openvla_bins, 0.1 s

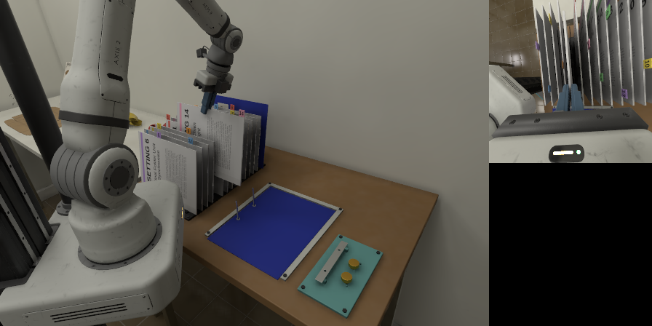R -120 -166 958, -32 79 52, 64 -22 73, 3. Base. Camera 609, -8 -87 -49

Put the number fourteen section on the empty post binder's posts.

143 131 116 128 128 128 0 128 128 128
